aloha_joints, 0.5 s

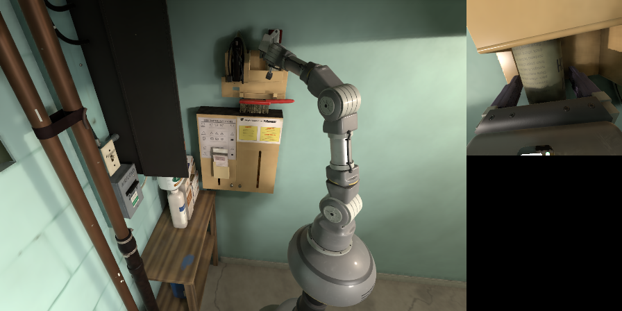R joints -5 11 -16 72 120 -38 -116, 613 -219 1757, 70 -70 -18, 71 71 0, 94. Torso joints 379. Camera -199 672 1973, 65 -52 -55, -62 -78 0
[-0.079, 0.188, -0.284, 1.259, 2.094, -0.665, -2.025, 1.00, 0.379]

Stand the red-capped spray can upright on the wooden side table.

[-0.080, 0.187, -0.284, 1.261, 2.091, -0.664, -2.024, 0.57, 0.379]
